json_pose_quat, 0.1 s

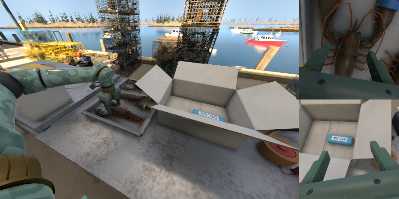R 573 -199 1080, 69 33 -65, 44 -90 1, 78. L 493 439 815, 2 1 -100, 99 11 3, 70. Base. Head 31 38. Camera 226 44 1205, 68 40 -61, 51 -86 0
{"right": {"position": [0.573, -0.199, 1.080], "rotation": [0.090, -0.885, -0.206, -0.408], "gripper": 0.078}, "left": {"position": [0.493, 0.439, 0.815], "rotation": [0.007, 0.667, 0.745, 0.011], "gripper": 0.070}, "base": [0.000, 0.000, 0.000], "head": [0.532, 0.658]}

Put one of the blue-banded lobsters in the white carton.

{"left": {"position": [0.493, 0.439, 0.790], "rotation": [0.003, 0.668, 0.744, 0.007]}}
